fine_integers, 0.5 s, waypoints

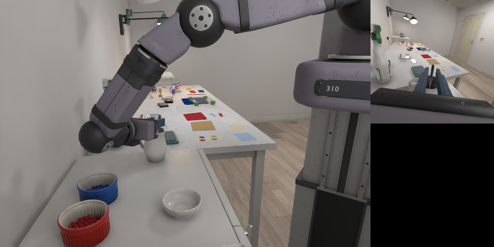R 106 -494 123, -94 -30 -17, -30 95 -1, 24. Camera 627 27 338, -75 -59 -29, -61 79 -2
10647,-49375,12256,2575,-17265,2309,2410

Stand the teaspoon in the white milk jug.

11657,-49050,12863,2528,-17337,2291,2512
